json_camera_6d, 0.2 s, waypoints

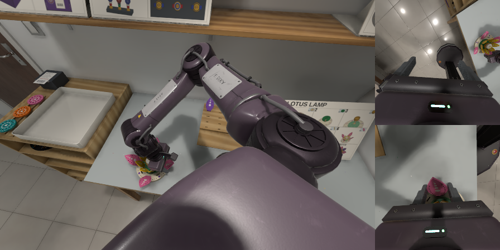R -92 186 677, 25 56 79, -23 83 -51, 50. L -461 180 231, 0 59 80, 71 -57 42, 110. Base. Head -45 54. Camera 715, 0 -59 -81
{"right": {"position": [-0.092, 0.186, 0.677], "rotation": [0.938, 0.057, -0.341, -0.235, 0.829, -0.507], "gripper": 0.050}, "left": {"position": [-0.461, 0.180, 0.231], "rotation": [-0.708, -0.569, 0.419, 0.707, -0.569, 0.421], "gripper": 0.110}, "base": [0.000, 0.000, 0.000], "head": [-0.786, 0.934]}

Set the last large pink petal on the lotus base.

{"right": {"position": [-0.090, 0.190, 0.683], "rotation": [0.944, 0.073, -0.322, -0.237, 0.828, -0.508], "gripper": 0.040}, "left": {"position": [-0.461, 0.180, 0.231], "rotation": [-0.708, -0.570, 0.418, 0.706, -0.569, 0.421], "gripper": 0.110}, "base": [0.000, 0.000, 0.000], "head": [-0.773, 0.934]}
